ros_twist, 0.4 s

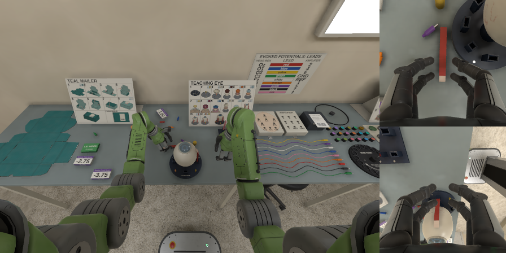R 475 -150 148, 0 13 -99, -100 -1 -1, 24, tips 19 -20 147, 18 20 147, -18 20 147, -18 -20 147. L 597 129 37, 5 -41 -91, -99 -12 0, 34, tips 18 25 147, 18 -25 146, -18 -25 147, -18 25 146. Base. Head 0 50. Camera 111 0 789, 64 0 -77, 0 -100 0

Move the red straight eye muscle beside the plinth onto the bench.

right_twist: {linear: {x: 0.000, y: 0.000, z: 0.000}, angular: {x: 0.00, y: 0.00, z: 0.00}}
right_gripper: {position: 0.024}
right_thumb: {thumb_x: 0.000, thumb_y: 0.000, thumb_z: 0.000}
right_index: {index_x: 0.000, index_y: 0.000, index_z: 0.000}
right_middle: {middle_x: 0.000, middle_y: 0.000, middle_z: 0.000}
right_ring: {ring_x: 0.000, ring_y: 0.000, ring_z: 0.000}
left_twist: {linear: {x: 0.002, y: 0.000, z: -0.034}, angular: {x: 0.12, y: 0.01, z: 0.00}}
left_gripper: {position: 0.033}
left_thumb: {thumb_x: 0.000, thumb_y: 0.000, thumb_z: 0.000}
left_index: {index_x: 0.000, index_y: 0.000, index_z: 0.000}
left_middle: {middle_x: 0.000, middle_y: 0.000, middle_z: 0.000}
left_ring: {ring_x: 0.000, ring_y: 0.000, ring_z: 0.000}
cmd_vel: {linear: {x: 0.000, y: 0.000}, angular: {z: 0.000}}
head: {pan: 0.00, tilt: 0.00}
